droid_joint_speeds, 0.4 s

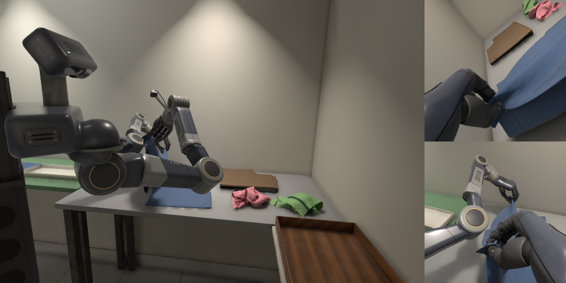R joints 5 79 -46 90 86 -80 46, 381 152 1067, -49 46 -74, 68 73 0, 0, tips 15 44 122, 23 58 126, 4 57 126, -12 50 122, -28 52 109. L joints 21 79 56 46 -5 -111 -87, 593 430 911, 14 -17 -97, -69 69 -22, 0, tips 17 -46 121, 16 -62 126, 4 -58 125, -12 -53 122, -28 -54 109. Torso joints 452. Base. Camera -60 -797 1259, 63 75 -21, 77 -64 2

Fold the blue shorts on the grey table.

[-0.11, 0.07, -0.05, 0.07, -0.06, 0.06, 0.20, 1.00, 0.000, 0.000, 0.000, 0.000, 0.000, 0.000, 0.000, 0.000, 0.000, 0.000, 0.000, 0.000, 0.000, 0.000, 0.000, 0.10, 0.04, 0.01, -0.12, 0.02, -0.06, -0.01, 1.00, 0.000, 0.000, 0.000, 0.000, 0.000, 0.000, 0.000, 0.000, 0.000, 0.000, 0.000, 0.000, 0.000, 0.000, 0.000, 0.000, 0.000, 0.000, 0.000]
